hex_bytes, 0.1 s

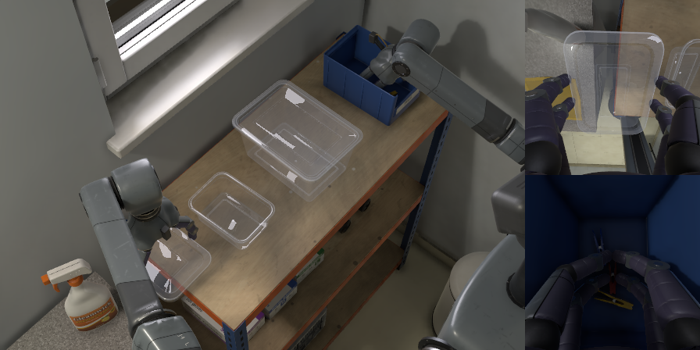R 260 1413 1271, -34 89 30, 67 0 75, 0, tips 22 -8 175, 22 8 175, -22 13 176, -22 -14 176. L -250 1288 683, 0 100 0, 64 0 77, 133, tips 22 77 177, 22 -76 177, -22 -76 177, -22 77 176. Camera 2441, -2 83 56, 100 2 0

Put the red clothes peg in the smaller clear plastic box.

8118007DA800800800FFF800800800800800800800800800800800800800800800800800800378800800800800800800800800800800800800
